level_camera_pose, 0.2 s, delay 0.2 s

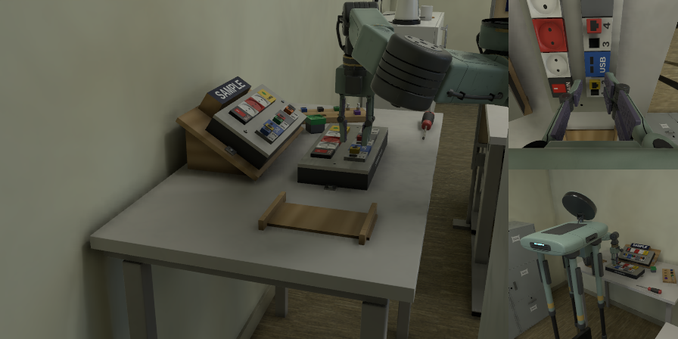R 214 372 1208, 0 100 0, 94 0 -35, 36. Base. Camera 464, -1 35 94, 100 1 0
R554593552500600500594500465036 B500500500

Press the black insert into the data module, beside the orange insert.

R552588577500600500583500444036
